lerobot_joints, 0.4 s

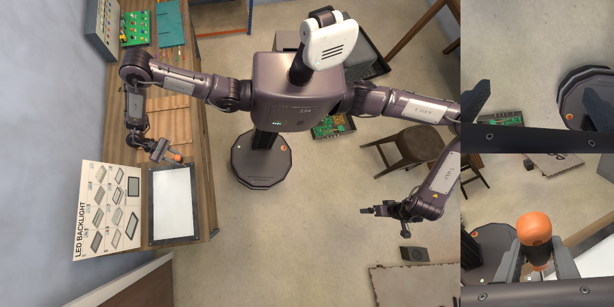R joints 3 120 -81 99 38 68 -122, 240 -467 977, 27 79 -56, 95 -32 0, 32. L joints -49 121 14 95 -49 16 119, 439 455 897, 0 0 -100, 0 -100 0, 110. Torso joints 762. Base. Camera 485 -183 1903, -29 -4 -96, -4 100 -3
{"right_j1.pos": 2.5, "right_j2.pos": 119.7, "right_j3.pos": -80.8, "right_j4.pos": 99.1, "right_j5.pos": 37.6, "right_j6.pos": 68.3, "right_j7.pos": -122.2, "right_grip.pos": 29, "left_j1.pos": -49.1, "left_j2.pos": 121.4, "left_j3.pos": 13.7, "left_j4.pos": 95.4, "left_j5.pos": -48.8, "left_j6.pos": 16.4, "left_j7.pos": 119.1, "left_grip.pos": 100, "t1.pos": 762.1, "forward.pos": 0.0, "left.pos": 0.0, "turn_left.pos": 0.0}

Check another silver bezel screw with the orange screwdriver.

{"right_j1.pos": -4.1, "right_j2.pos": 120.2, "right_j3.pos": -78.5, "right_j4.pos": 101.6, "right_j5.pos": 37.2, "right_j6.pos": 68.5, "right_j7.pos": -128.6, "right_grip.pos": 0, "left_j1.pos": -49.1, "left_j2.pos": 121.4, "left_j3.pos": 13.7, "left_j4.pos": 95.4, "left_j5.pos": -48.7, "left_j6.pos": 16.4, "left_j7.pos": 119.1, "left_grip.pos": 100, "t1.pos": 762.1, "forward.pos": 0.0, "left.pos": 0.0, "turn_left.pos": 0.0}
